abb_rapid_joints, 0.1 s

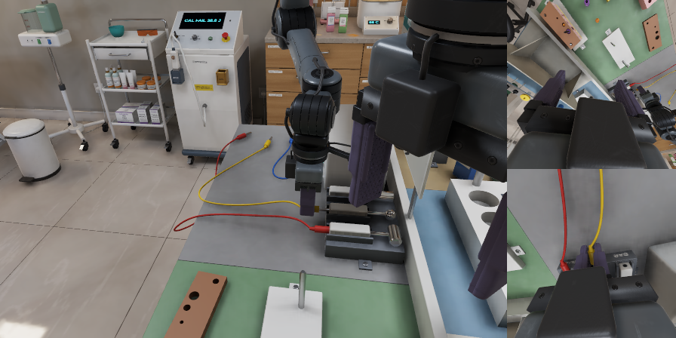R joints -6 5 -64 91 24 -83 80, 200 50 50, 0 0 -100, -65 -76 0, 13. L joints 120 72 -131 118 -75 3 133, 388 402 359, 0 0 -100, 0 -100 0, 94. Torso joints 706. Base. Camera 584 513 540, -41 -73 -55, -86 51 -4
T_ROB_R: MoveAbsJ [-5.6,5.4,-63.9,91.1,24.5,-83.2,80.3], vmax, fine, tool0;
T_ROB_R: g_MoveTo 12.7;
T_ROB_L: MoveAbsJ [120.4,71.6,-131.0,117.5,-75.3,2.8,133.0], vmax, fine, tool0;
T_ROB_L: g_MoveTo 94.0;
Set_torso [706.1];
Set_base [0.0,0.0,0.0];

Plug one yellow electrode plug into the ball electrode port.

T_ROB_R: MoveAbsJ [-5.6,5.4,-64.2,91.1,24.6,-83.2,80.5], vmax, fine, tool0;
T_ROB_R: g_MoveTo 6.5;
T_ROB_L: MoveAbsJ [120.4,71.6,-131.1,117.6,-75.3,2.7,133.0], vmax, fine, tool0;
